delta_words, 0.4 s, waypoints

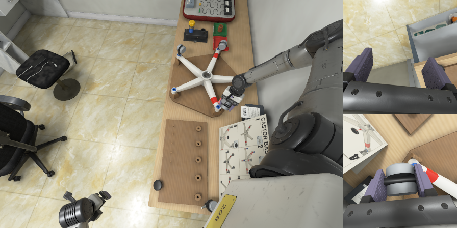R 305 780 400, -18 95 -25, -79 1 61, 51. L -317 786 -87, 0 100 0, 62 0 79, 94. Base. Head -52 66. Camera 953, 0 91 41, 100 0 0

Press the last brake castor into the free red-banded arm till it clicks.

R left 22 up 9 away 22 tipnear 18 cw 1 tipleft 14 close 10 L right 0 B500500500
